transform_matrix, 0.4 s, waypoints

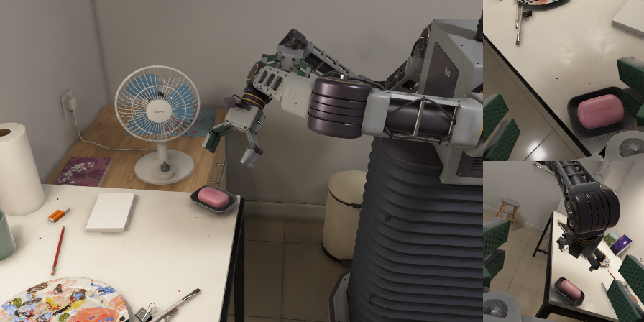R 493 -174 289, 10 99 -7, 98 -9 17, 112. L 629 100 169, 37 61 -70, 86 -52 1, 112. Camera 487 1108 810, 9 -84 -54, -100 -10 0
right matrix: -0.159 0.982 0.099 0.493 0.084 -0.086 0.993 -0.174 0.984 0.167 -0.069 0.289; gripper: 0.112
left matrix: 0.360 0.855 0.373 0.629 0.600 -0.518 0.609 0.100 0.715 0.005 -0.700 0.169; gripper: 0.112

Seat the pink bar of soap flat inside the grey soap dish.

right matrix: -0.160 0.982 0.099 0.494 0.086 -0.086 0.993 -0.174 0.983 0.168 -0.071 0.289
left matrix: 0.360 0.858 0.365 0.612 0.601 -0.513 0.613 0.105 0.713 -0.001 -0.701 0.182
